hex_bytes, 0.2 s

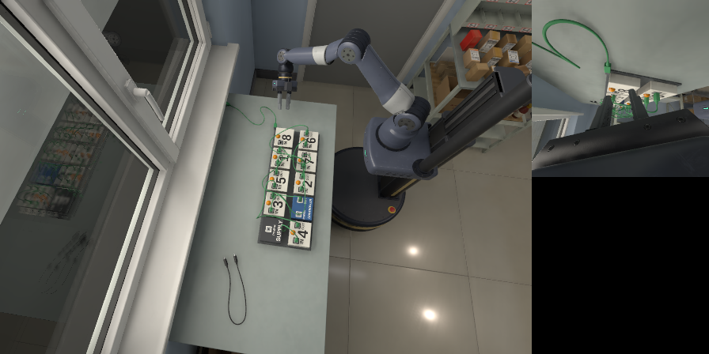R 81 1060 803, -4 65 -76, 92 32 24, 32. Base. Camera 1935, -1 93 38, 100 1 0

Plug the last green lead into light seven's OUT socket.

8897998488267F2AD1B60800800800
